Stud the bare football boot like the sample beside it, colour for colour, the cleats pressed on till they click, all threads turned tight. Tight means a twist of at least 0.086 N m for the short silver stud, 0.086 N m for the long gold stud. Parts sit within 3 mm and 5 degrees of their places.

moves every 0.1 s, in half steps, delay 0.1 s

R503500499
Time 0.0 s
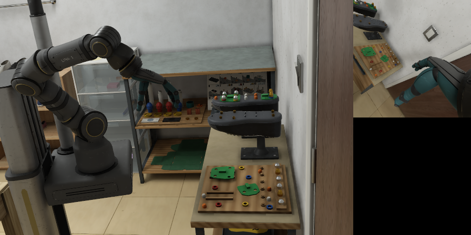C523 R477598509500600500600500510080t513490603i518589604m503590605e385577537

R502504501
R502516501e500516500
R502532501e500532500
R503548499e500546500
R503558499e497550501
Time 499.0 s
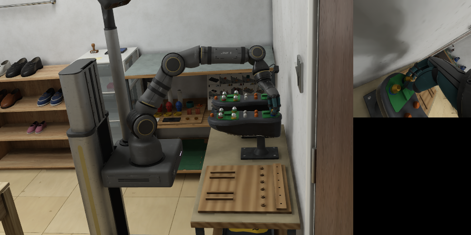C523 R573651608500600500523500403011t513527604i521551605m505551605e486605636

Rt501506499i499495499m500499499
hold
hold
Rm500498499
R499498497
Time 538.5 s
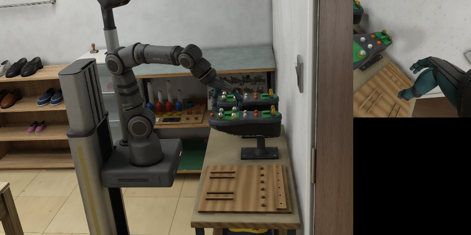C523 R528631576500600500599500484060t512503605i520576605m505576605e437593621

done
